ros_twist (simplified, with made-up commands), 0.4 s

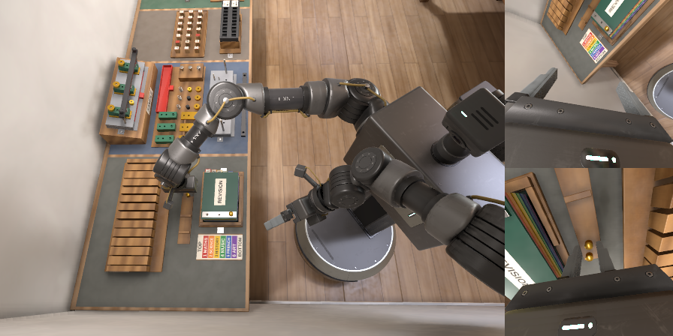R 633 -405 32, 0 0 -100, 84 -54 0, 28. L 431 -96 285, 59 -19 -78, -79 1 -61, 110. Base. Camera 575 22 1063, -18 -34 -92, -85 53 -3

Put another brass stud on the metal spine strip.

right_twist: {linear: {x: -0.001, y: 0.000, z: -0.025}, angular: {x: 0.00, y: 0.01, z: 0.01}}
right_gripper: {position: 0.000}
left_twist: {linear: {x: 0.000, y: 0.000, z: 0.000}, angular: {x: 0.00, y: 0.00, z: 0.00}}
left_gripper: {position: 0.110}
cmd_vel: {linear: {x: 0.000, y: 0.000}, angular: {z: 0.000}}
